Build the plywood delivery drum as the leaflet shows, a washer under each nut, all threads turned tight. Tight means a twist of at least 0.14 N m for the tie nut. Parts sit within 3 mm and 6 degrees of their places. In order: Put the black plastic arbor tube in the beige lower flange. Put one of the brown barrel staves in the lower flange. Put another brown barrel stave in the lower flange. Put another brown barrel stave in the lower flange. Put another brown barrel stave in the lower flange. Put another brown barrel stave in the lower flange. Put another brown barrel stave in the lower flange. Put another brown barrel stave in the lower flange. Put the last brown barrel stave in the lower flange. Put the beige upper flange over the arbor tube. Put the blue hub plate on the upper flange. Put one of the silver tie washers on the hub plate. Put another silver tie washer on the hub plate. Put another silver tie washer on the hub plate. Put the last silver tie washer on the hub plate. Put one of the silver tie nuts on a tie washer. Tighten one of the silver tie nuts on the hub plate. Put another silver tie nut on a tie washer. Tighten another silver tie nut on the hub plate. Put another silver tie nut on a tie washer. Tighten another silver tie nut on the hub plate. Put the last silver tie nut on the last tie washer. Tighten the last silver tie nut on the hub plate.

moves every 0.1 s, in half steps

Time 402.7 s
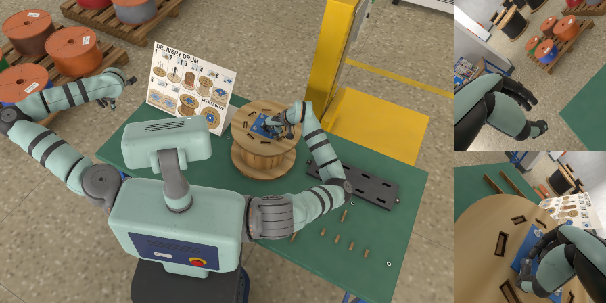C555 R537773460500600500416500554004t515527590i515550592m506536562e583751385 L390734462500600501583500445027t513480604i518441605m503441605e349687405

R499498497500508500500t500498500i500499500
R499498497500516500500t501506496i502492495m500500499
R501498498500520500500t502516491i503486490m500500497e495514493
R502498496500520500500t503521487i504482486
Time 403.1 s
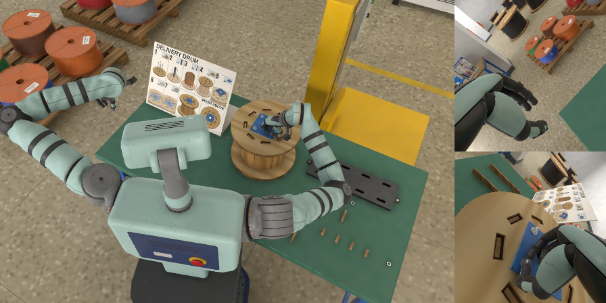C555 R537773460500600500423500564003t514527590i516549591m506536560e582753384 L390734462500600500583500445027t513480604i518441605m503441605e349687405

R500496496500522500500m500500497
R500498496500522500500t504522487i504480485m500500497
R501498498500522500500
R501498498500522500500m500500497
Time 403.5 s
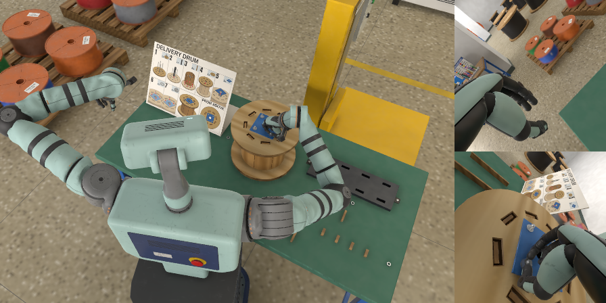C555 R537773460500600500434500575003t512528590i516549592m506536557e582754382 L390734462500600500583500445027t513480604i518441605m503441605e349687405

R501498498500522500500
R503500499500520500500
R503500499502514501500t507522486i505479484m500500498
hold
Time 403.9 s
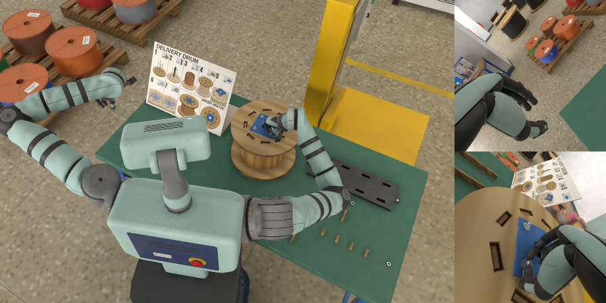C555 R536773460500600500444500583003t511528590i516549592m506537555e582756381 L390734462500600500583500445027t513480604i518441605m503441605e349687405

hold
R503500499500508500500t508522485m500501499
R503500499500514500500
R504500500500516500500
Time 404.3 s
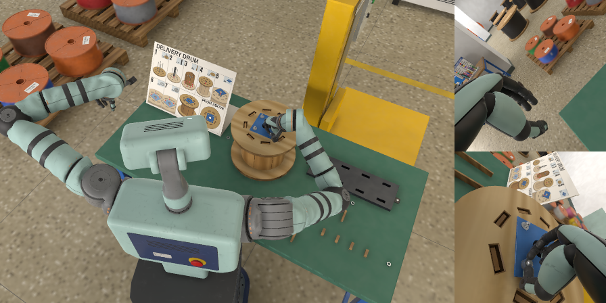C555 R536773460500600500449500586003t510528590i515549592m506537553e582756381 L390734462500600500583500445027t513480604i518441605m503441605e349687405

R504500500500516500500
hold
R504500500500504500500
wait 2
R503498499500500500500
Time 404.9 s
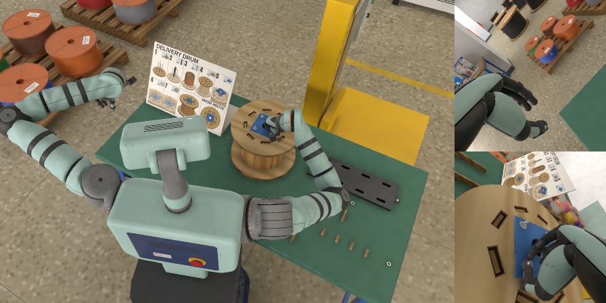C555 R536773460500600500454500589003t510528590i515549592m506537553e582757381 L390734462500600500583500445027t513480604i518441605m503441605e349687405

hold
Rt510522485m500500499
hold
Rt507515492i503486491
Rt501503499i500497499m500500501
